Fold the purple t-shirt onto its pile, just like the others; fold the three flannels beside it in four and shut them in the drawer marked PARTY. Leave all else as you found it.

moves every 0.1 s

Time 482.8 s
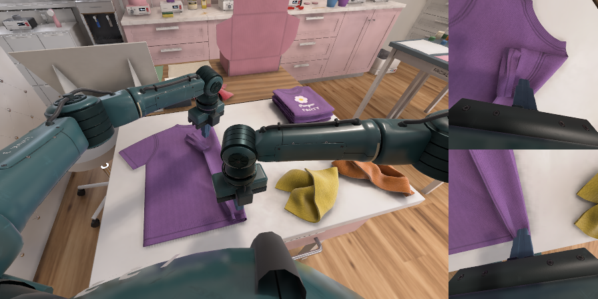C546 R509614312504600500597496525000e579543298 L482613381488598512572500570000e434552322 E511546

R499520500499500506500e508511496 L501520502500500500500
R498511500 L499511499
R496502499 L496500496
R493497498 L493495494
R493496498 L492495493
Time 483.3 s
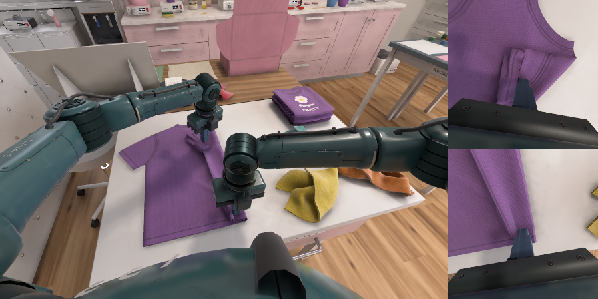C546 R507618311500600500597500525000e579546297 L480616379488598513572500570000e433554321 E511546

R492496498 L491495492
R491497498 L491495491
R491497498 L490495490
R491498498 L490497490
R490500497 L490500490
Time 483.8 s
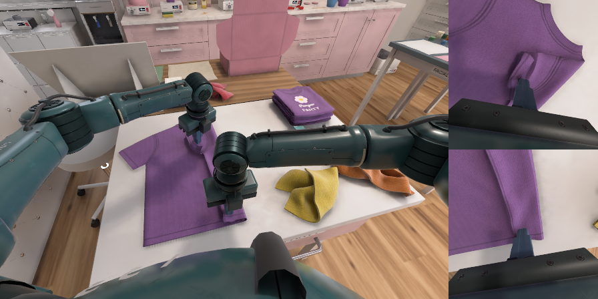C546 R502616310500600500597500525000e575546298 L475613374488598513572500570000e425553319 E511546

R491502497 L490504490
R491504498 L490506491
R491505498 L491507491
R492505498 L491506491
R493504498 L492504492
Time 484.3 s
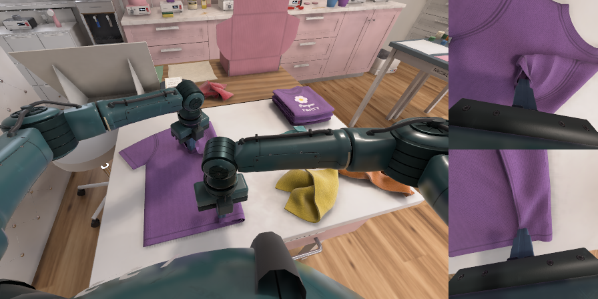C546 R497618309500600500597500525000e571548299 L470616369488598513572500570000e418555317 E511546

R493503498 L493503494
R494500498500500500510 L494501495500500500510
R496491499500500500508 L496491496500500500508
R498480500500500500512 L497481497500500500511e495489501
R499472499 L497473497
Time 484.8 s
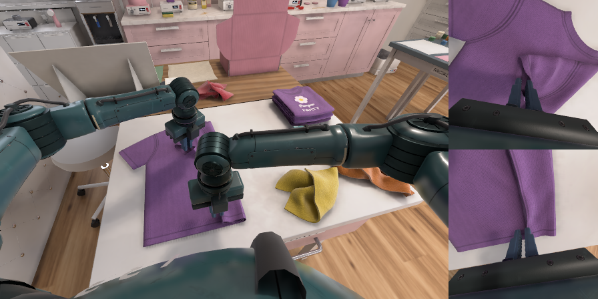C546 R495613308500600500597500525012e569547300 L467612366488598513572500570014e414553315 E511546

R499468500500500500512 L497469497499500500510
R499471499 L497471497
R499476499e501485501 L497477498
R499486500e499489501 L498486499
hold
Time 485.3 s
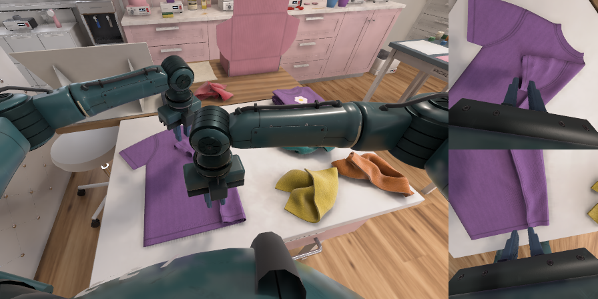C546 R494601308500600500597500525020e569539301 L466600365488599512572500570020e411548316 E511546

R500500500
hold
hold
hold
B500500501
B500503510
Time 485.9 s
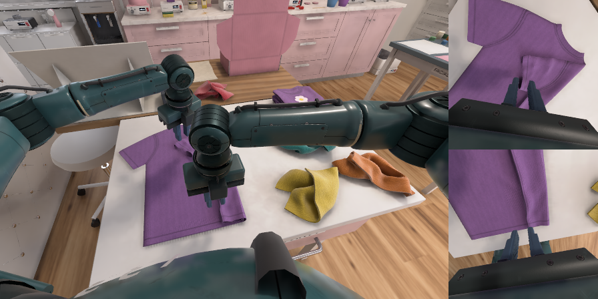C546 R494601308500600500597500525020e569539300 L466599365488599512572500570020e411548316 E511546

B500508527
B501514544
B501518556
B500519560
B500518557
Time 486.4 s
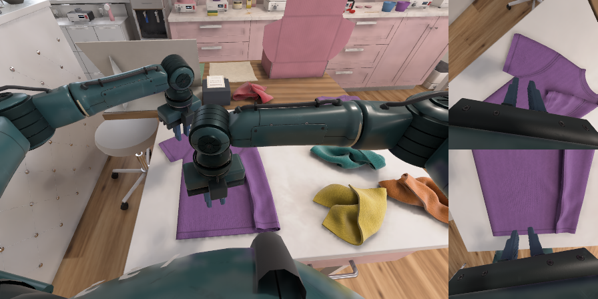C546 R494601308500600500597500525020e569539300 L466600365488599512572500570020e411548315 E511546

B500514544
B500508528
hold
hold
hold
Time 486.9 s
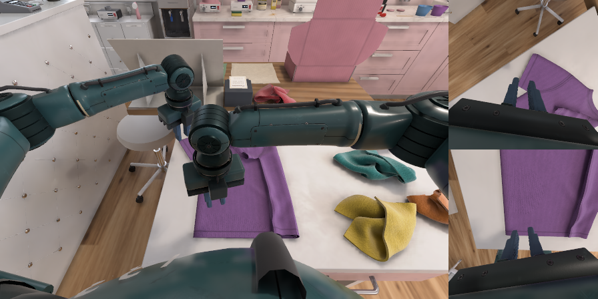C546 R494601308500600500597500525020e569539301 L466599365488599512572500570020e411548316 E511546

hold
hold
hold
R493505495500504500504 L503505507501504500504
R486512489500508500509 L505511515501508501509
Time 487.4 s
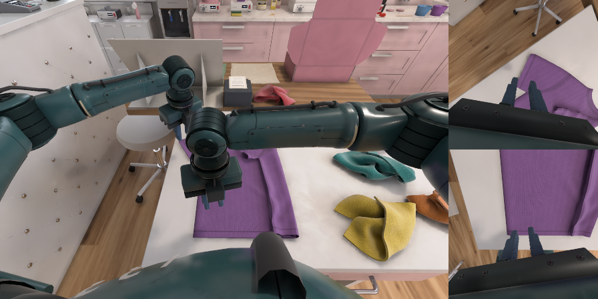C546 R493602307500600500597500523021e568539301 L466600367488598513573500568024e412548316 E511546

R482518487500511500500 L506517518501511501500
R483522487500512500505 L506521517502513501505
R487524491500512500500 L504524512502513501500
R492525495500511500500 L502525507502511501500
R497523498500507501500 L501523503501506500500
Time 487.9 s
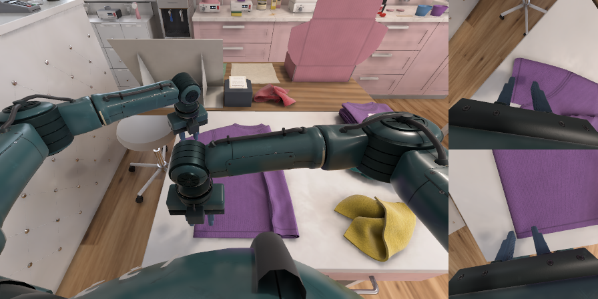C546 R485615302500600500600500501034e560547301 L469613374489598518587500550034e417552317 E511546

R500521499 L500521501
R500514500 L500514500
R500508500 L500508500
R500505500 L500504500
R500504500 L500504500
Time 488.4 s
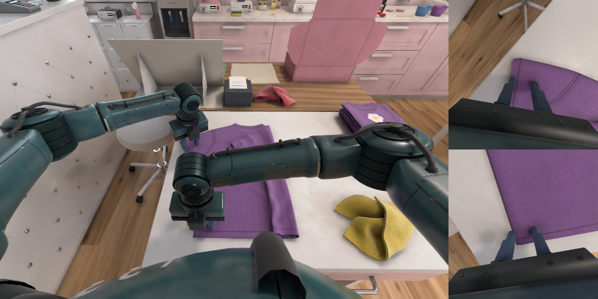C546 R486620302500600500600500500034e560551300 L469618374490598518587500549034e417555317 E511546

hold
R500504500500500500497
R500504500500500500496
R500503500500500500490
R499503500500500500503
hold
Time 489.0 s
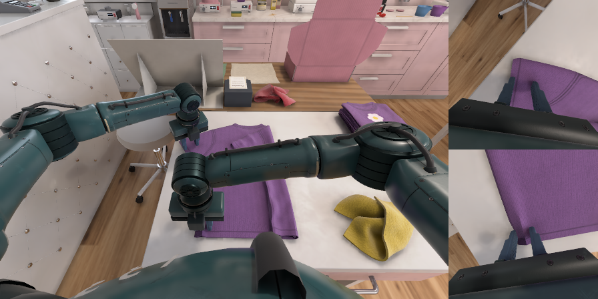C546 R485620302501600501600499500030e559550300 L469618374490598518587500549034e417556317 E511546

hold
hold
R503503500499500501495 L501504501500500500495
R504503500499500501490 L503504501500500500490
R504503500 L504504502
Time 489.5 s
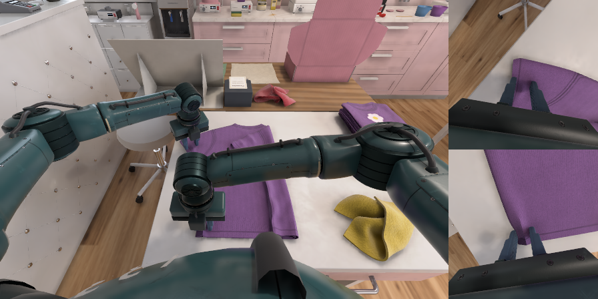C546 R486620302500600500600500500024e560551300 L469618375490598518587500549024e418556317 E511546

R503504500500500500495 L503504502500500500494
R504504500 L503504501
R504504500500500500494 L502504501500500500494
R505504500 L503504502
R504504500499500500493 L503504502500500500493
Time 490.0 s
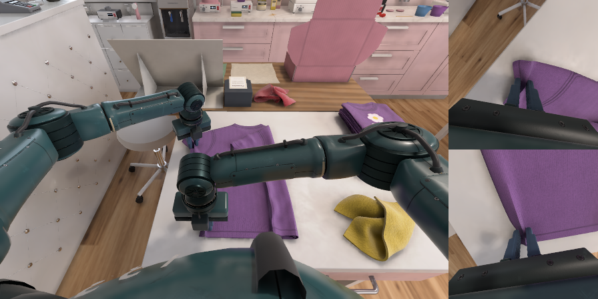C546 R487620302500600501600500500013e561550300 L471618376489598518587500549013e420556318 E511546

R505504500499500500493 L504504502500500499493
R504504500e503498500 L503504502
L502504501
R503504500
hold
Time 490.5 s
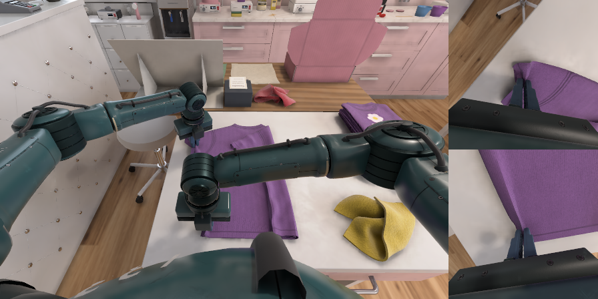C546 R489620302500600500600500500005e563550300 L472619376490598519587500549005e421556318 E511546

hold
hold
hold
R502500500500500501500 L501498500499502502500
R503497500500500503500 L502491500499505503500
R502494500500500504500 L503487501499506503500
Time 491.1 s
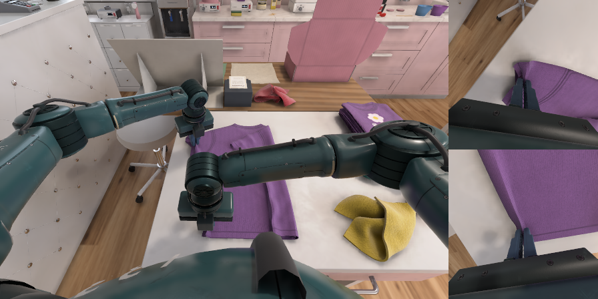C546 R489620301497600500600503500005e565550300 L472617376488598518589502546004e422555318 E511546

R501493500500500505500 L503485500500507504500e503488504
R502493500500500506500 L506484500500508505500
R503493501500500506500 L509483500499509505500
R505493500500500507500 L512483500499509505500
R505492500500500508500 L515483501500510506500
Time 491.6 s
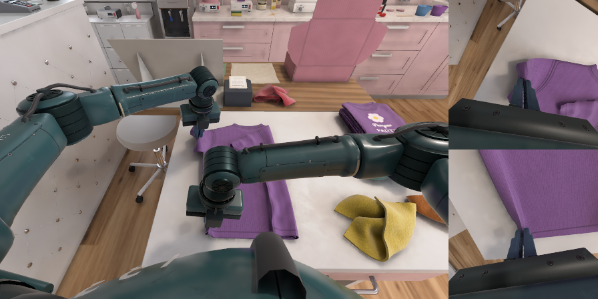C546 R491616301486599500599514500005e573549298 L476608376483597519594510532004e426549321 E511546

R507492500500500508500 L520483500500511507500
R508493500500500508500 L524483500500511507500
R509494500500500509500 L527485500501512507500
R510494500500500509500 L530487501502513507500
R511495500500500509500 L532490501502513507500
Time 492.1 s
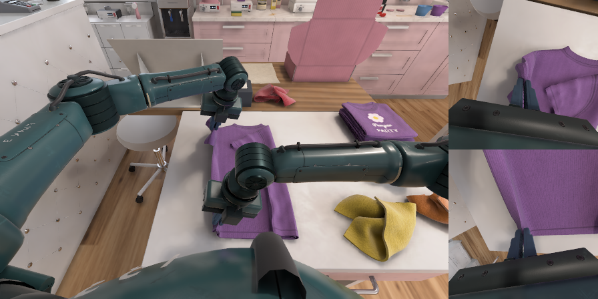C546 R496611301469595501595531500004e586551294 L491599376475593526597524508004e439545323 E511546

R511496500500500509500 L534492501502513507500
R512497500500500510500 L535496500502513508500
R512499499500499510500 L535500500502513508500e536495496
R511500500499499509500 L533503500503513507500e532495495
R510501500499500509500 L531506500503513506500
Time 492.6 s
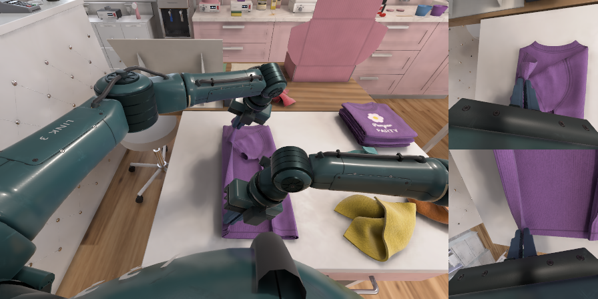C546 R501610301454589500589546500004e600554285 L508598377470588536592537488004e459542322 E511546

R509503500500500509500e518505484 L528510500503513506500
R508504500500500509500 L525512500504513506500
R507505500500500508500 L521513500504512505500
R506505500500500507500 L518514501503511504500
R504505500500500507500 L514515500503511504500
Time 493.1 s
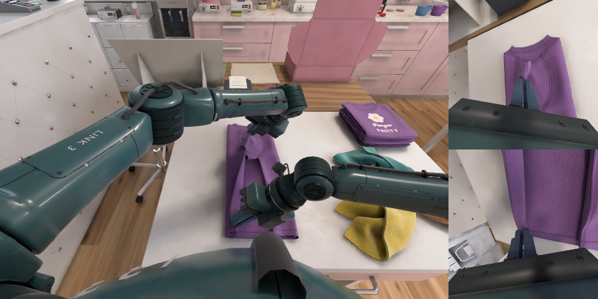C546 R506613301440580500580560500004e609558277 L522605377470582548582548469004e471545319 E511546

R503506500500500507500 L510515500503510504500
R502506500500500506500 L507514500503509504500
R502506500500500505500 L505514500503508503500
R501505500500500505500 L503512500503507502500
R501504500500500504500 L501510500502506502500
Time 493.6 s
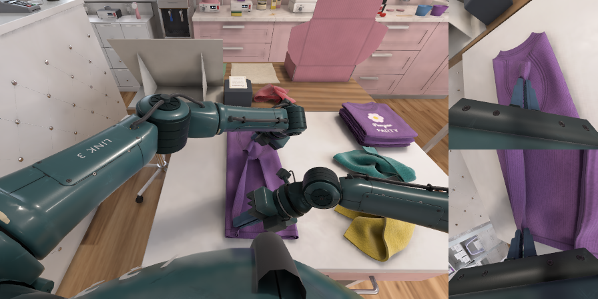C546 R507615301432573500573568500004e612561271 L525612377473578557574554460004e473549317 E511546

L500506500
R500501500500500501500
L500500500
hold
R500500500500500500510 L500500500500500500510
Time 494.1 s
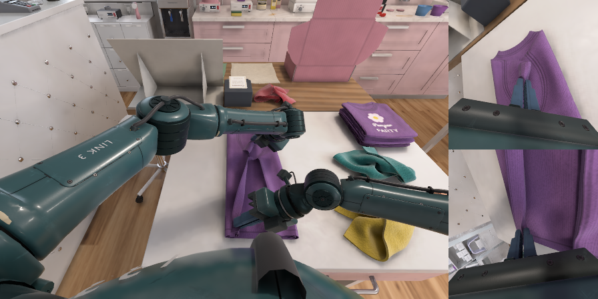C546 R507616301430572500572570500005e613562270 L525613377474577558572555459004e473550317 E511546

R498498500 L498499501
R496497500500500500514 L497498502501500500519
R496496500 L496497503
R496496500 L496497502
L497498501
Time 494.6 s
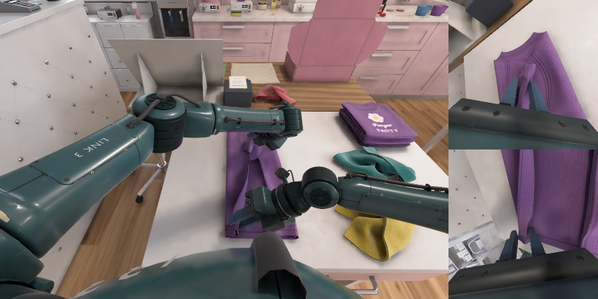C546 R505614301430572500572570500023e612562271 L523612378474577559572556459024e471549318 E511546

R500499500 L500499499
R507500500 L504499492
R513499500 L507498485
R516498499 L508496481
R516497499500500499500 L508495481499500500500
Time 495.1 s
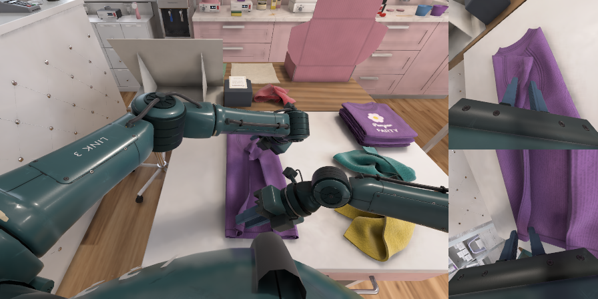C546 R511613301431572500572569500023e615561268 L526611371474577559572556459024e471549318 E511546

R510497500500500495500 L507495487497500497500e500494502
R504495501500500491500e497487511 L504494494495499494500
R501493501500500487500 L501493500492499491500
R500491502500500484500 L501492501490500489500
R500490502500500483500 L501490502491500488500
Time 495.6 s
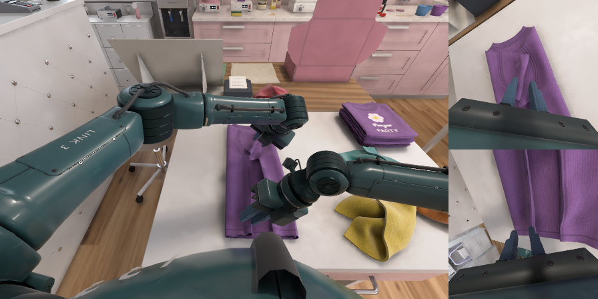C546 R513610302448585500585552500023e612554274 L528607369486587548580539454024e466546320 E511546

R500489503500500483500 L501489503491499488500
R499488503500500484500 L501490505491499489500
R499488503500500487500 L500491506492500490500
R499489503500500489500 L500492506494500492500
R499490503500500491500 L500493505495500494500
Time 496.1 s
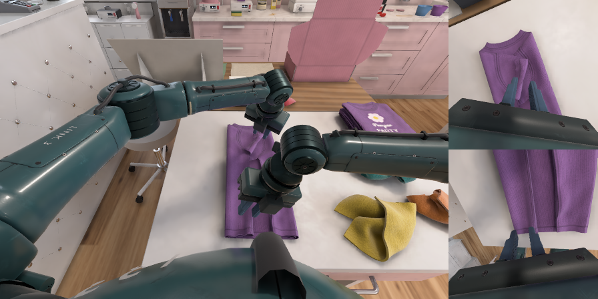C546 R512603304471596500596529500023e602545286 L528602372502594535585517450024e459546322 E511546

R500494502500500494500 L501496503497500496500
hold
L500500500
hold
L497500500500499500489
L485504502497498498500
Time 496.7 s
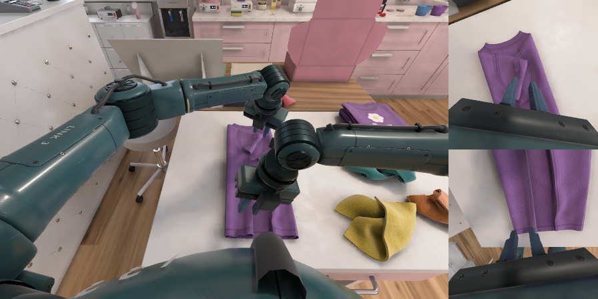C546 R512602304475597500597525500023e600543288 L528601372504594533586514450024e458545322 E511546

L474509505494497495479
L472516506493497493500
L477523505493497494500
L487528503495498496500e490512498
L495529502
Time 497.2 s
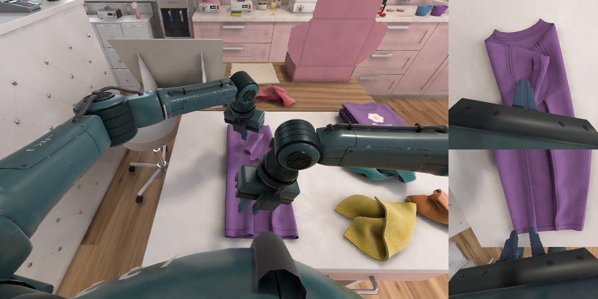C546 R512602304475597500597525500023e600543288 L516609375511597524589501454000e446552322 E511546

L501516500
L505502497
L508495496
L510494495
L512494494
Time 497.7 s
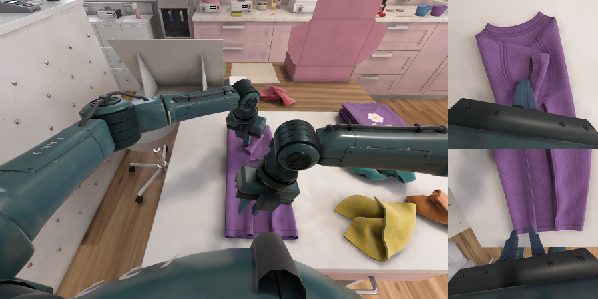C546 R512603304475597500597525500023e600543288 L519614373512597523589500454000e448553322 E511546

L513495493
L514497493
L514499493
L513502493
L513505493
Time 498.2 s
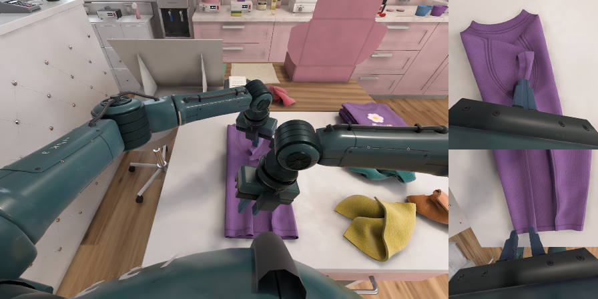C546 R512603304475597500597525500023e600543288 L525612370512597523589500454000e454553321 E511546

L512506494
L511506494
L509505495
L507501496500500500510
L503491496500500500508
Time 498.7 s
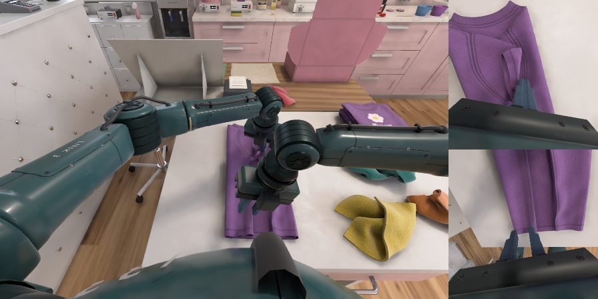C546 R512603304475597500597525500023e600543288 L531615366512597523589500454000e458554320 E511546

L500481495500500500514
L499473493e493485505
L498470492500500500514e492483505
L498472493
L499477494
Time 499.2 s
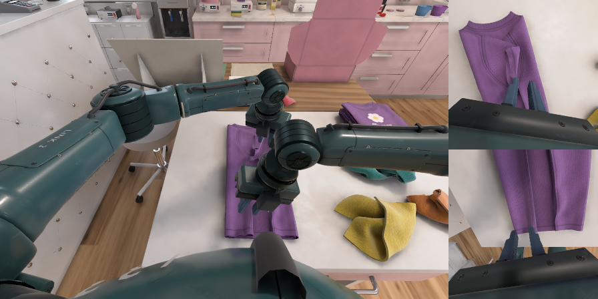C546 R512603304474597500597526500023e600543288 L531601363512596523589500454020e455548322 E511546

L499487496
hold
hold
hold
L501500500
L499500502500500500494
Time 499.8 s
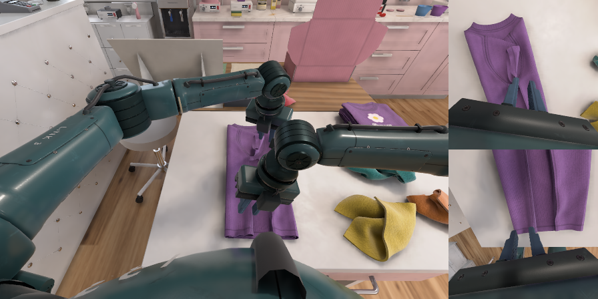C546 R512603304475597500597525500023e600543288 L531598362512597523589500454020e454546323 E511546

L488502511500498500500
L477504521500496500488
L472510526500495500500
L473515526500495500494
L480521518500495500500
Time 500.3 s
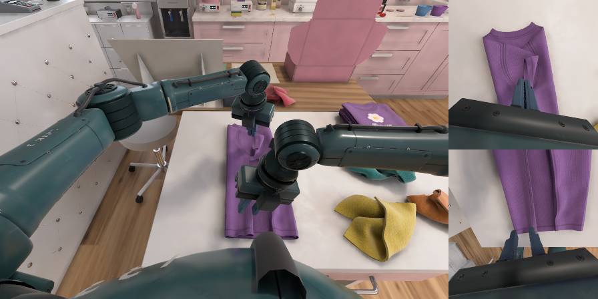C546 R512603304474597500597526500023e600543288 L520602372510597524592500460000e449548323 E511546

L489525509500496500500
L495528503e500510498
L499528501
L503517499
L506504497
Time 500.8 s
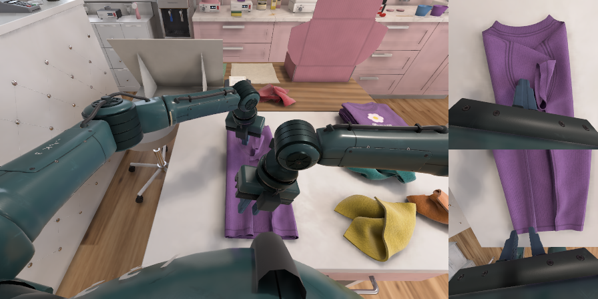C546 R512603304475597500597525500023e600543288 L517615375510597524593500464000e449554322 E511546

L508498496
L510497496
L512498496
L513499495
L514499494
